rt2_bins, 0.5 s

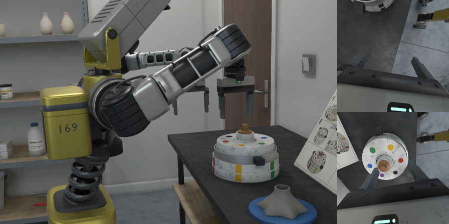R 471 48 207, 0 0 -100, -99 11 0, 80. L 418 298 180, 0 -6 -100, -99 16 -1, 110. Base. Camera -132 -1025 464, 32 93 -20, 94 -33 -4

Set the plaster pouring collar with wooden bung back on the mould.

0 79 113 146 128 127 128 0 128 128 128 128 128 128 0 128 128 128
